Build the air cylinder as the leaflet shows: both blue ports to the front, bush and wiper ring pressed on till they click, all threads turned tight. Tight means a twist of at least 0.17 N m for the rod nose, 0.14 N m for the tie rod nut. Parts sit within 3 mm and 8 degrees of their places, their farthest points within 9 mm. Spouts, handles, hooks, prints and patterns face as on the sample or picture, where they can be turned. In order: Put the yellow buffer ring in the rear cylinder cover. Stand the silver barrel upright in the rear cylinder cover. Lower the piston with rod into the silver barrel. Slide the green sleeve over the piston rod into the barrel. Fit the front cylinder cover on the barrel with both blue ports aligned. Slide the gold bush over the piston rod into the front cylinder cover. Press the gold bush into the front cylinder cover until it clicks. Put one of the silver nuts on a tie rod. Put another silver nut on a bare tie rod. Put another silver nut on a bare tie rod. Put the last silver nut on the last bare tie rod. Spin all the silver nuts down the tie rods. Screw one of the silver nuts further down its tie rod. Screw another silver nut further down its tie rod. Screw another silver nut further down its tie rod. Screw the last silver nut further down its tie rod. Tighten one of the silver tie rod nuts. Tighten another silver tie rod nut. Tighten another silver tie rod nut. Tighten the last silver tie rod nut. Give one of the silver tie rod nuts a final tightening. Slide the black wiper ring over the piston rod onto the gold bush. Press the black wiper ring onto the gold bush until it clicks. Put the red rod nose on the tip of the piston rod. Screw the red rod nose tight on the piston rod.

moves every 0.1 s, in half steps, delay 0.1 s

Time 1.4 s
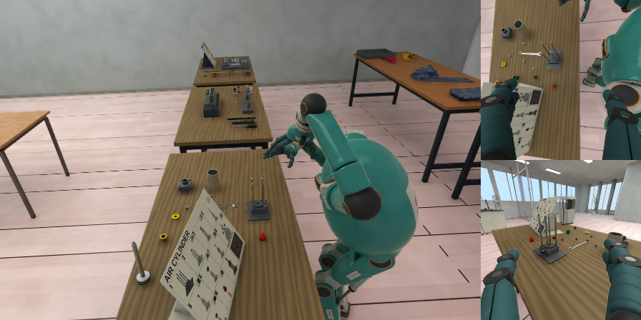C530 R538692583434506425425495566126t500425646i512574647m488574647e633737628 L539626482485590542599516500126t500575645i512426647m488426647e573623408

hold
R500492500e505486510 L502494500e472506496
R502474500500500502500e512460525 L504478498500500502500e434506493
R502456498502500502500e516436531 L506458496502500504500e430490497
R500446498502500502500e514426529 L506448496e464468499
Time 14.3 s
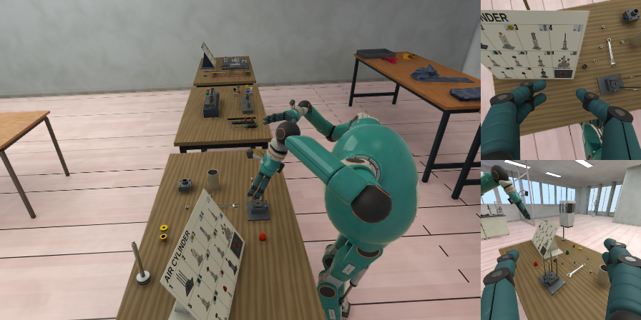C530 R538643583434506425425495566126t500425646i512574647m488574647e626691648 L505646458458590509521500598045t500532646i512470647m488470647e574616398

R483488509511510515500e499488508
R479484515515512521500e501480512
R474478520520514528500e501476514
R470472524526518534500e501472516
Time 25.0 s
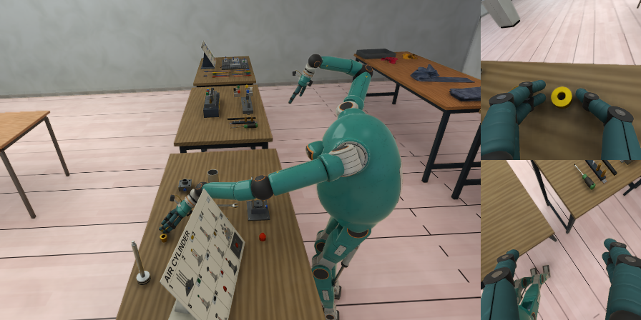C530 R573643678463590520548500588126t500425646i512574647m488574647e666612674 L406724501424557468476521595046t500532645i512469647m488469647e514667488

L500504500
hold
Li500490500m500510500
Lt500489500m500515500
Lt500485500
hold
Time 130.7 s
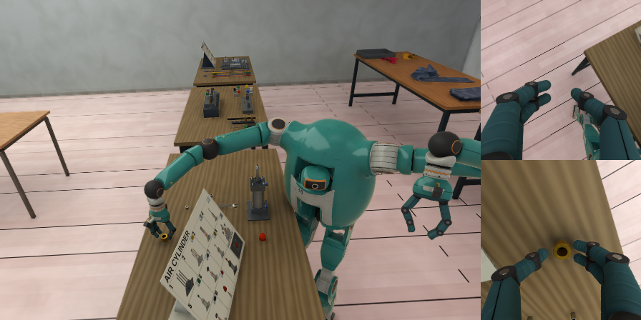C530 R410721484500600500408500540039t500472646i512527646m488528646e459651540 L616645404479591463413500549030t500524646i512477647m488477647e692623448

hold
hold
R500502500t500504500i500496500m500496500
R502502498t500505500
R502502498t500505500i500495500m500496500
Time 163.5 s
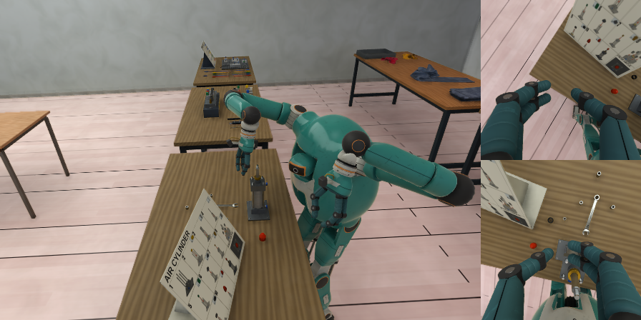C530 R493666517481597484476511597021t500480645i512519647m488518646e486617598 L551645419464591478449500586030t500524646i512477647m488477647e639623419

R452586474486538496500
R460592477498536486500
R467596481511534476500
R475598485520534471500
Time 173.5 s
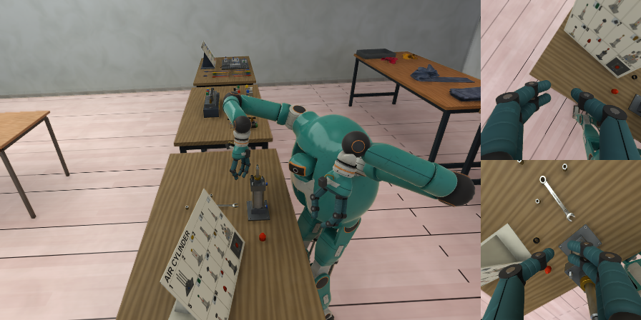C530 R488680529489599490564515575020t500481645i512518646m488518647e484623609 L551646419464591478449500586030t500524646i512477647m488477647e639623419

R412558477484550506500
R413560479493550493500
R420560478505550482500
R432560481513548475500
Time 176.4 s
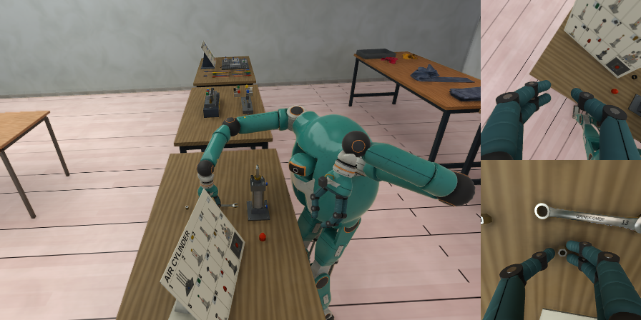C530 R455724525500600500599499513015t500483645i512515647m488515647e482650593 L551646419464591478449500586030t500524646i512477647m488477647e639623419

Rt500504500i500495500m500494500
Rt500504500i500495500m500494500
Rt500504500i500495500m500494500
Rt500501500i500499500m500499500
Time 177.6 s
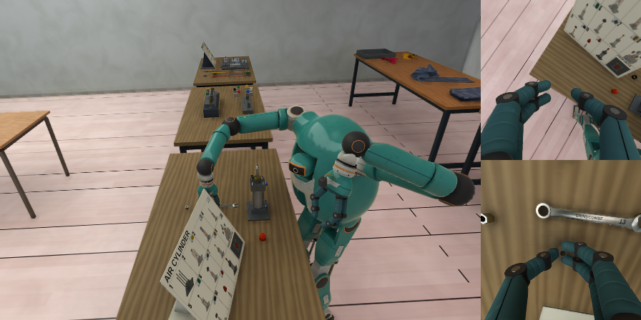C530 R454721525500600500599500513002t500489644i512509646m488507646e481649593 L551646419464591478449500586030t500524646i512477647m488477647e639623419

R506408503495506507500t500504499
R521402508486506518500
R542412516479506527500e507438580
R564422526476506530500
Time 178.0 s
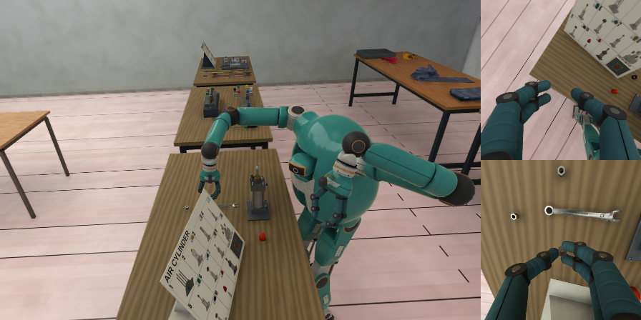C530 R457702526489599493599511509002t500489645i512509646m488507646e481639600 L551646419464591478449500586030t500524646i512477647m488477647e639623419

R579432531475506528500
R589440533478508520500
R592446533485508511500t500506497i500495498m500497499
R593452534496506498500t500507497i500494498m500496499
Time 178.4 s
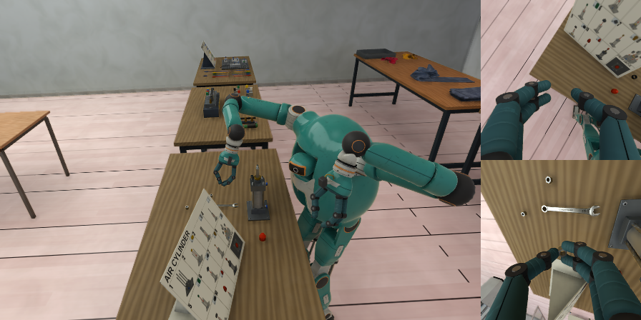C530 R477686534469592477595531498002t500489645i512509646m488507646e486626621 L551646419464591478449500586030t500524646i512477647m488477647e639623419

R593454534504506486500e515460516
R592456533514508474500i500493497e511456498
R591458529521508467500m500495498
R595462519524510464500
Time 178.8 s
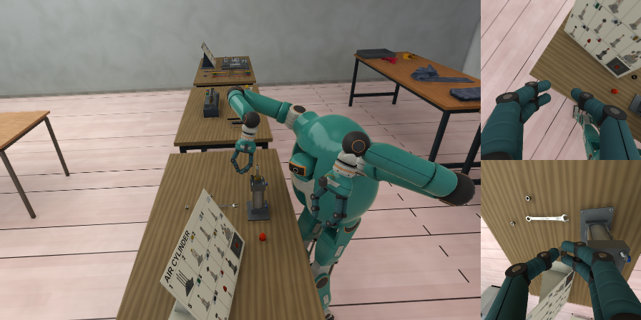C530 R494677540480597484598520495001t500490644i512509646m488507646e488620623 L551645419464591478449500586030t500524646i512477647m488477647e639623419

R592472509526510466500
R576486488520508477500
R555502472511506488500
R530518462504504496500t500505498i500495498m500497499
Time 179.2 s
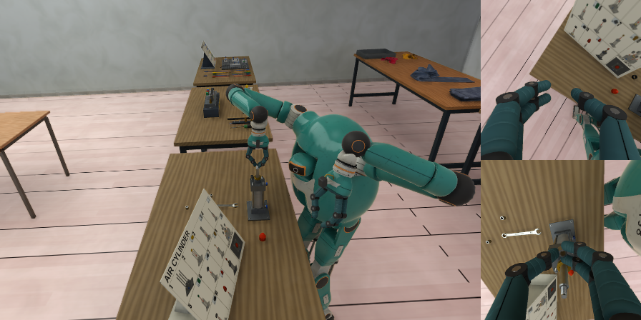C530 R514672540499600499599501489001t500489644i512509646m488507646e487614610 L551646419464591478449500586030t500524646i512477647m488477647e639623419

R512524460501504499500t500504498i500496498m500498499
R504516475
hold
R500500500499500499500
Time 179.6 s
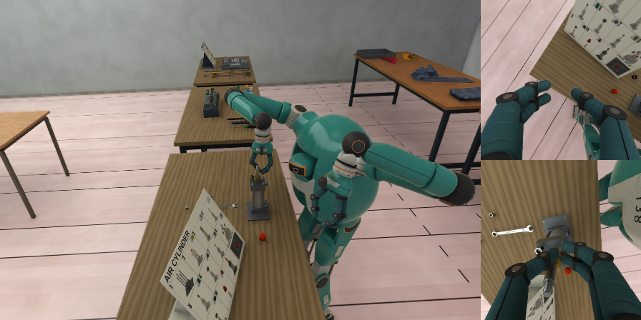C530 R516676534499600500599501487002t500489644i512509646m488507646e486615603 L551646419464591478449500586030t500524646i512477647m488477647e639623419

R500500500
hold
R501504499
R501510499
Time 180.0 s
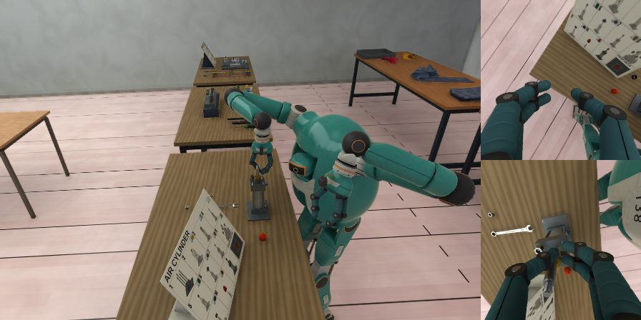C530 R516676534500600500599500487002t500489644i512509646m488507646e486616603 L551646419464591478449500586030t500524646i512477647m488477647e639623419

R501512499
R500510500
R500510500
R500512500
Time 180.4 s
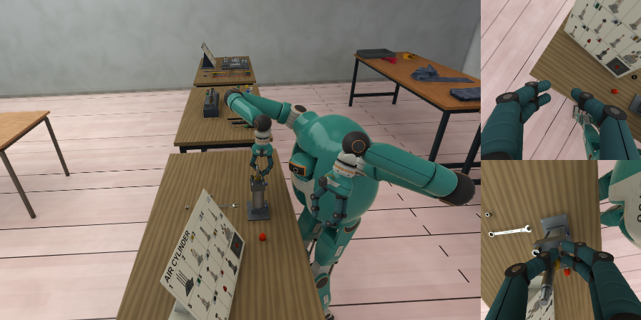C530 R516679534500600500599500487002t500489644i512509646m488507646e486617602 L551646419464591478449500586030t500524646i512477647m488477647e639623419

R500512500
R500510500
R500510500
R500512500e500498500
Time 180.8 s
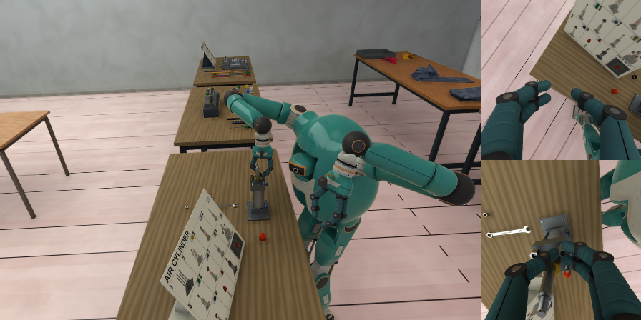C530 R516681534500600500599500487002t500489644i512509646m488507646e485618602 L551646419464591478449500586030t500524646i512477647m488477647e639623419

R500512500
R500510500
R501512499
R501512499500506500500t500507498i500495499m500498500
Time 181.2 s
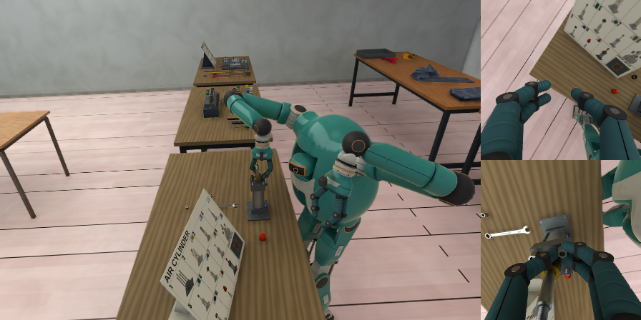C530 R516683534499600500599501487002t500489644i512508645m488506646e485618602 L551646419464591478449500586030t500524646i512477647m488477647e639623419

R501508499500520500500t500508497m500497499
R501506499500530500500
R500500500500490500500i500495498m500497499
Rt500507497
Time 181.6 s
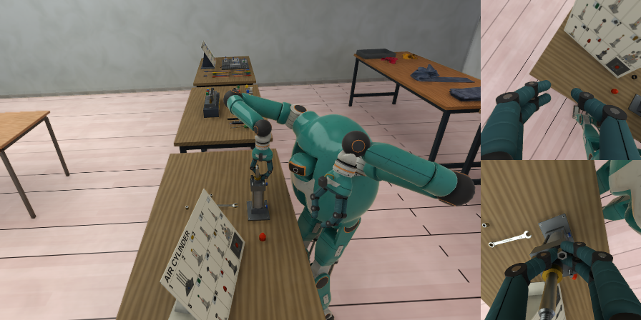C530 R516684534499600500597501476001t500489645i512508646m488506646e485618602 L551646419464591478449500586030t500524646i512477647m488477647e639623419

hold
hold
hold
hold
R500502500500514500500t500505498i500496499m500499500
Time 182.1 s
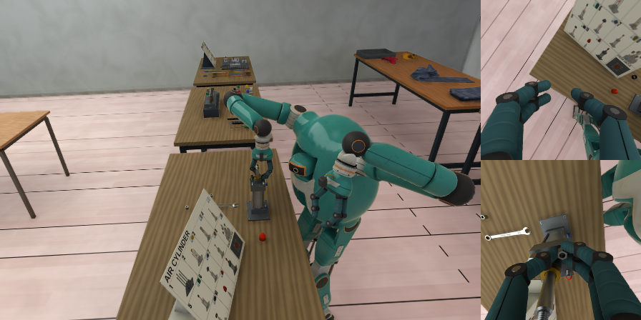C530 R516684534499600500599501485001t500489644i512508646m488506646e485619602 L551646419464591478449500586030t500524646i512477647m488477647e639623419

R500502500500526500500
R500502500500520500500t500506498m500498500
Ri500495498m500497499
Rt500508497m500496499
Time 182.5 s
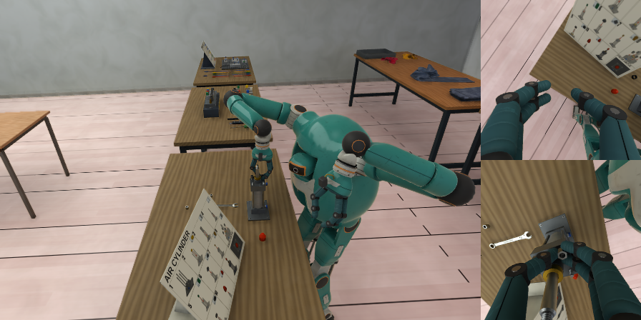C530 R516684534499600500596501473001t500489645i512508646m488507646e485618602 L551646419464591478449500586030t500524646i512477647m488477647e639623419

hold
Rt500506498i500496499m500497499
Rt500502500i500499500m500499500
R500500500t500499500i500501500m500501500
Rt500498500i500502500m500503500
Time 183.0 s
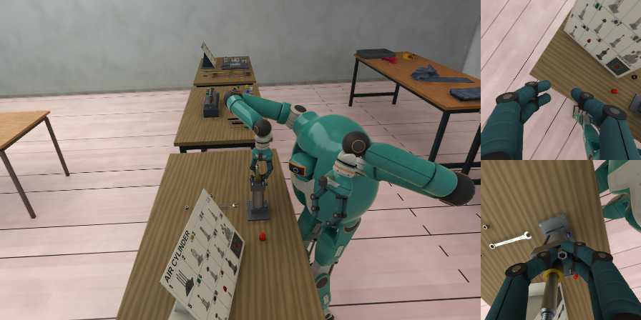C530 R516683534499600500596501473002t500488645i512509646m488507646e485618602 L551646419464591478449500586030t500524646i512477647m488477647e639623419

Rt500497500i500504500m500504500
Rt500496500i500505500m500505500
R501496499t500494500i500508500m500511500
R501480499i500507500m500511500
R499458499m500507500
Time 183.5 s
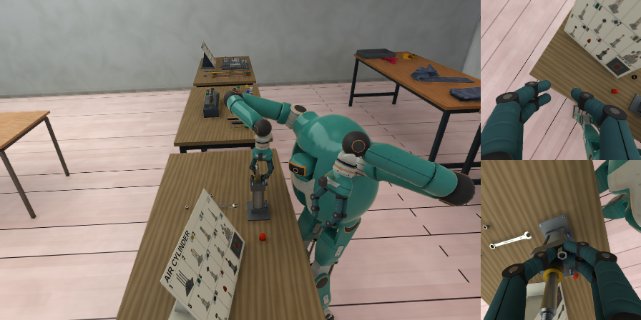C530 R516683534499600500596501473012t500484645i512514646m488512646e485618602 L551646419464591478449500586030t500524646i512477647m488477647e639623419

R497434500500498500500i500502500m500502500
R500414500499494501500
R500404500491492508500
R499406501485492513500
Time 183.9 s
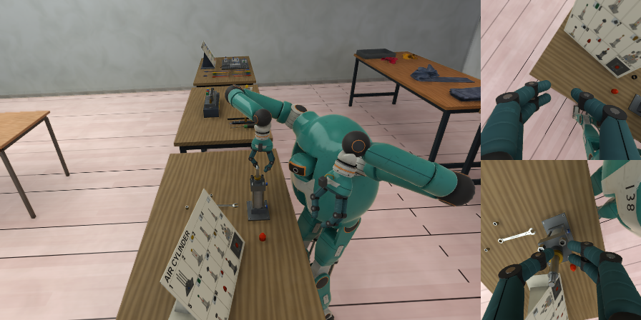C530 R516669534499600499597501475021t500481645i512518646m488519646e488611604 L551646419464591478449500586030t500524646i512477647m488477647e639623419

R491422505484492515500
R480446510485492513500
R464480514487490515500
R450510516489490518500
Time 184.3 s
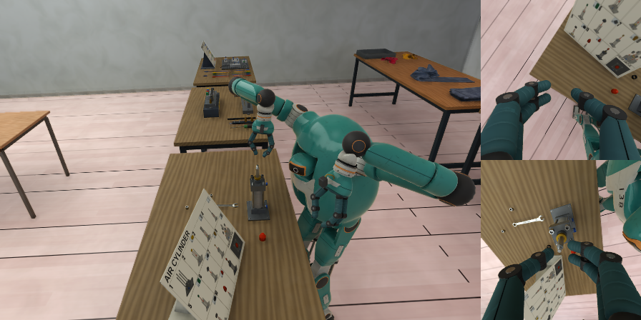C530 R512652535488598486598509481021t500481645i512518646m488519646e492605614 L551646419464591478449500586030t500524646i512477647m488477647e639623419

R440540520489488521500e502528555
R435562524489488524500e501538561
R434574525495490521500e497544554
R435578524501490516500
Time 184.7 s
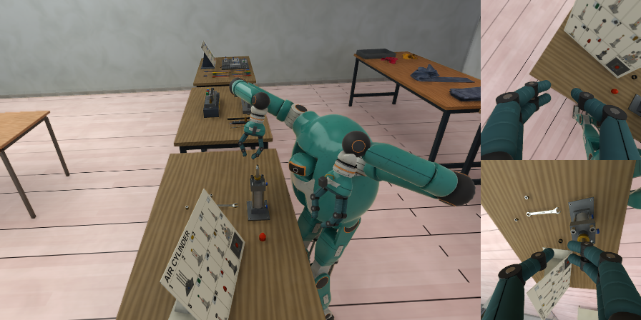C530 R500660539476594478597522487021t500481645i512518646m488519646e492610623 L551646419464591478449500586030t500524646i512477647m488477647e639623419

R435578521505492509500
R435578518510492502500
R435578518513492494500
R434576519518494487500
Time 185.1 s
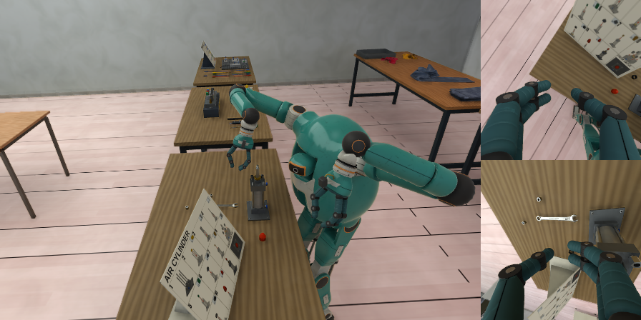C530 R484679544471594480596528496021t500481645i512518646m488519646e490623630 L551646419464591478449500586030t500524646i512477647m488477647e639623419

R434576519521494481500
R433578518521492476500
R433578518520492474500e483534469
R431578519517490474500
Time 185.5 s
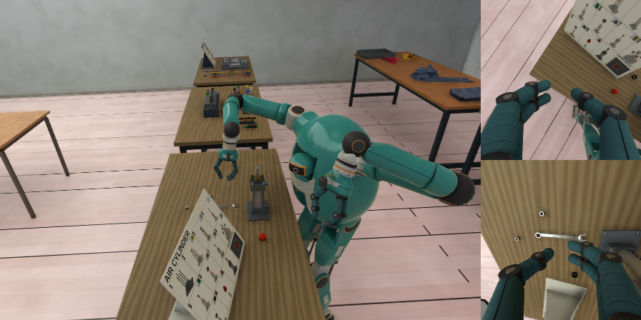C530 R471694548485599492599515503021t500481645i512518646m488519646e487630627 L551646419464591478449500586030t500524646i512477647m488477647e639623419

R438570518511490482500
R445566517506492492500
R458550514
R473532509500496500500
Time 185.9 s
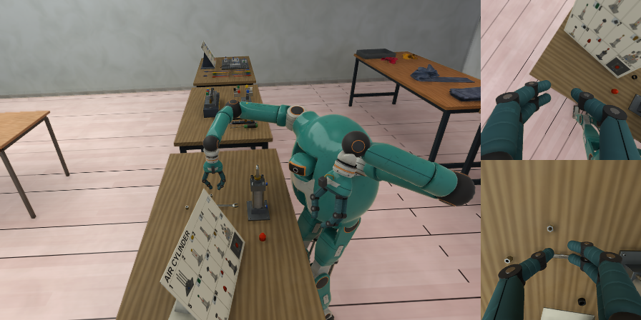C530 R457712553500600500599500511021t500481645i512518646m488519646e484640621 L551646419464591478449500586030t500524646i512477647m488477647e639623419

R486514505
R496504501
hold
hold
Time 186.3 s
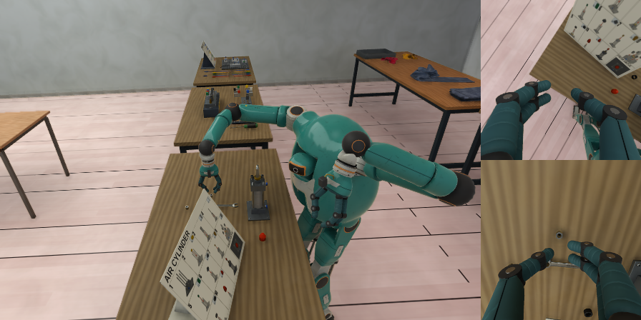C530 R454715554500600500599500512021t500481645i512518646m488519646e484641620 L551646419464591478449500586030t500524646i512477647m488477647e639623419

R499502501500494500500t500499500i500501500
R497504503500484500500
R498506504500476500500
R497508506500470500500
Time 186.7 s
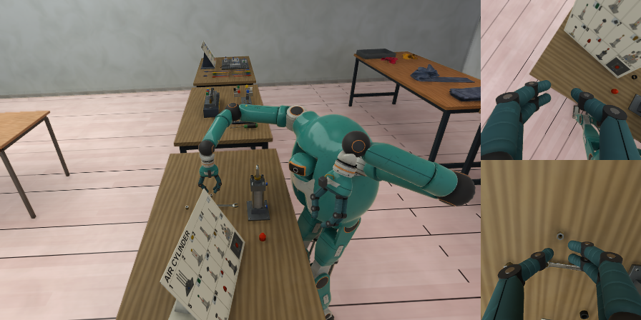C530 R454715554500600500598500520022t500480645i512519646m488519646e484641621 L551646419464591478449500586030t500524646i512477647m488477647e639623419

R498510507500466500500
R498510507500466500500
R497510506500466500500
R497510506500468500500
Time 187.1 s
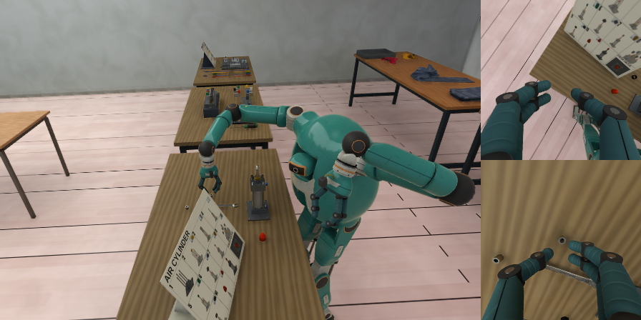C530 R453717555500600500590500544022t500480645i512519646m488519646e484642622 L551646419464591478449500586030t500524646i512477647m488477647e639623419

R498514504500472500500
R497518506500478500500
R497524506500488500500
R498526504
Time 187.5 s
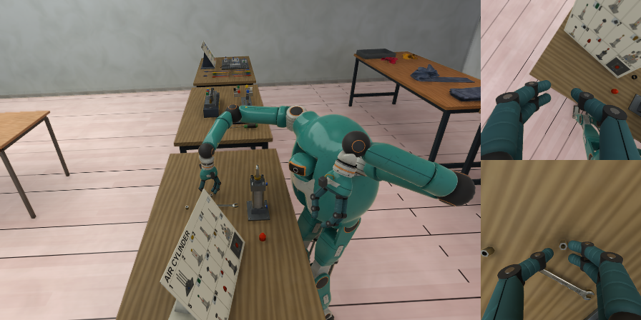C530 R452721557500600500580500560022t500480645i512519646m488519646e484644622 L551646419464591478449500586030t500524646i512477647m488477647e639623419

R500518503
hold
hold
R500504500t500504500i500497500m500497500
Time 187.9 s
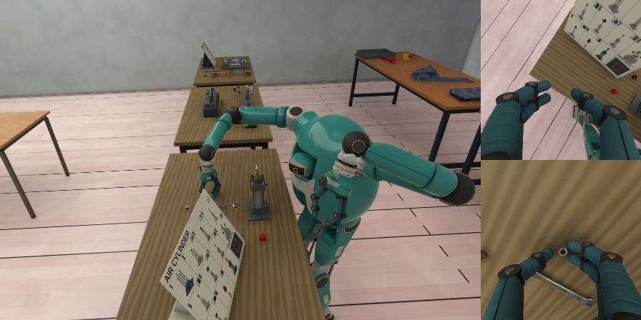C530 R452724557500600500580500561022t500480645i512519646m488519646e484646622 L551646419464591478449500586030t500524646i512477647m488477647e639623419

R500508500i500496500m500496500
Rt500504500
Rt500504500i500496500m500496500
Rt500504500i500496500m500496500
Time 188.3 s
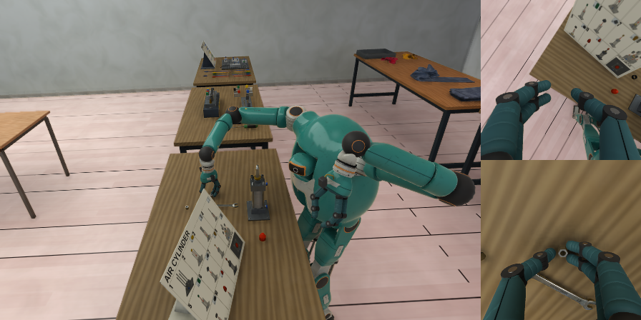C530 R452725557500600500580500560014t500485645i512515646m488515646e484646622 L551646419464591478449500586030t500524646i512477647m488477647e639623419

Rt500504500i500496500m500496500
Rt500504500i500496500m500496500
Rt500504500i500496500m500496500
Rt500501500i500501500m500501500
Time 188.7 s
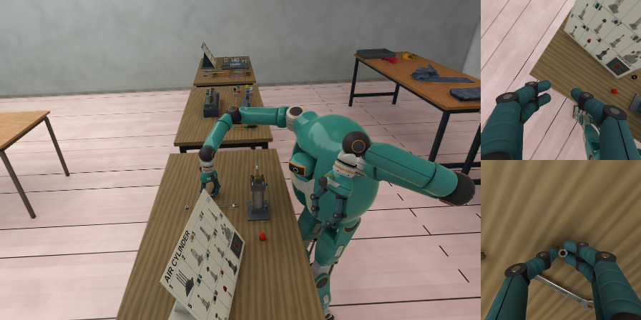C530 R452725557500600500580500560007t500488646i512512647m488511646e484646622 L551646419464591478449500586030t500524646i512477647m488477647e639623419

Rt500503498i500498499m500498499
Rt500506497i500495498m500496498
R500498500t500508496i500493497m500494497
R500480500t500507497
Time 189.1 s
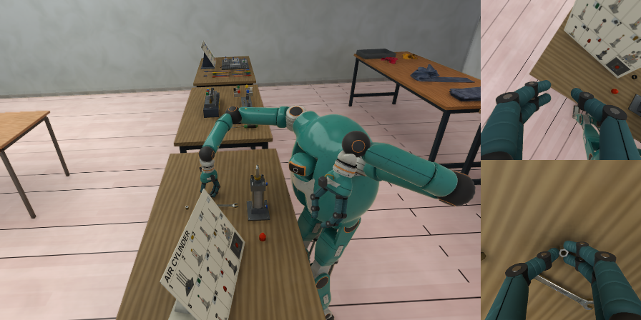C530 R452725557500600500580500560004t500490644i512511646m488510646e484646622 L551646419464591478449500586030t500524646i512477647m488477647e639623419

R500458500500496500500i500494498
R501444499500478500500t500504499i500496499m500497500
R504440496500462500500t500503499i500497499m500498500
R518438484497462508500
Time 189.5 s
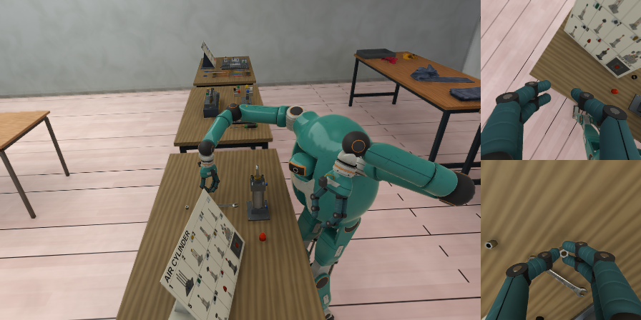C530 R453714557499600500570501572002t500491644i512511646m488509646e485641623 L551646419464591478449500586030t500524646i512477647m488477647e639623419

R533438470494466517500i500496499
R539448465492462524500e508464515
R540460464493454525500
R543468464496448525500
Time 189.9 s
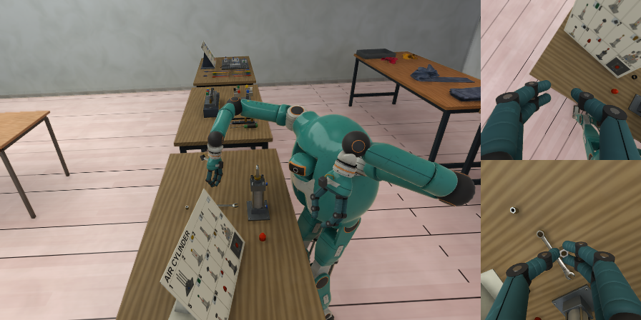C530 R460702550484598492544514589002t500491644i512511646m488509646e486634626 L551646419464591478449500586030t500524646i512477647m488477647e639623419

R541468462496446525500
R543468461497446524500
R549468456500446521500
R553464449505446517500
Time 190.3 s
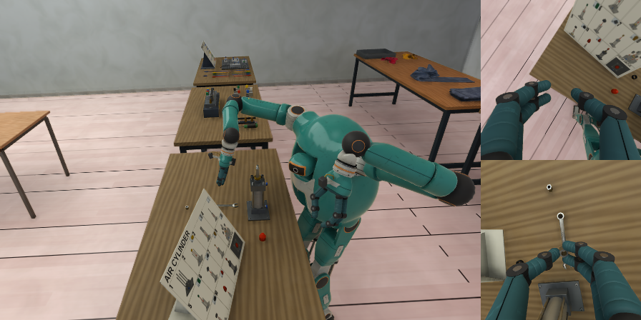C530 R468696542472595483507520598002t500491644i512511646m488509646e487632627 L551646419464591478449500586030t500524646i512477647m488477647e639623419

R558462445509444510500
R558462442514444501500e490470444
R555464445519446494500
R549466450523446490500
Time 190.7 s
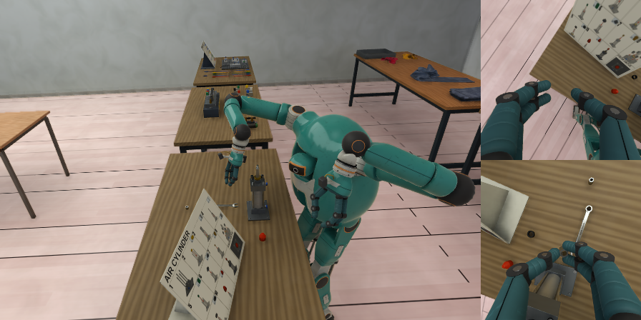C530 R483687528477595480460510591002t500491644i512511646m488509646e485625614 L551646419464591478449500586030t500524646i512477647m488477647e639623419

R543470455525448488500
R539472462525448488500
R534476469522446488500
R531480475518444490500
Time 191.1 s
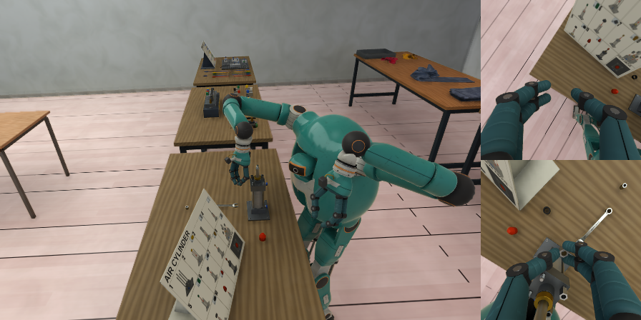C530 R492681520492599491427500568002t500491644i512511646m488509646e484622599 L551646419464591478449500586030t500524646i512477647m488477647e639623419

R531482480515444492500
R539480484513448494500t500503499i500495498m500497499
R545478487510456493500
R540482499507464496500
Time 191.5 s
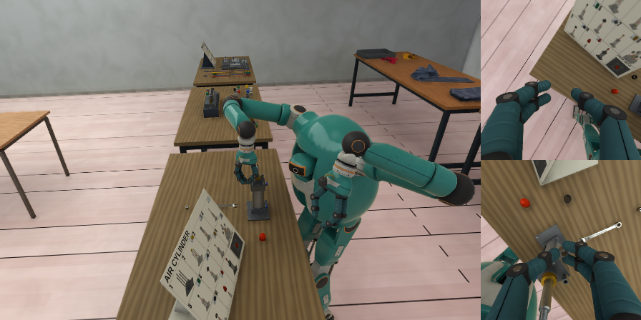C530 R499677517499600498408500539002t500490645i512510646m488509646e484622592 L551646419464591478449500586030t500524646i512477647m488477647e639623419

R532490514503470497500
R520498528500472500500
R511502533500474500500
R506502522501484499500
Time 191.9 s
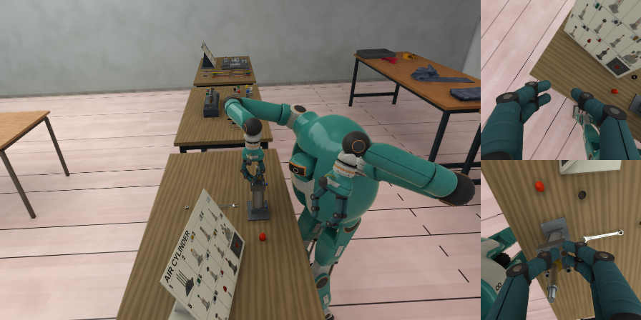C530 R506675521500600500401500514002t500490645i512510646m488509646e484621593 L551646419464591478449500586030t500524646i512477647m488477647e639623419

hold
R500500500500500500500
hold
R500502500
